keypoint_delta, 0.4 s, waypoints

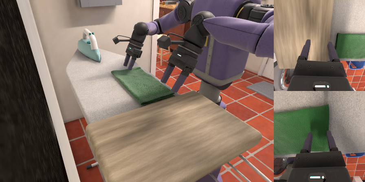R -44 351 808, -36 92 -19, -47 0 88, 40. L 96 255 458, -43 88 -19, -41 0 91, 48. Camera 1273, 0 52 85, 100 0 0

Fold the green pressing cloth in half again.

R499524499501500501501500501 L500500500
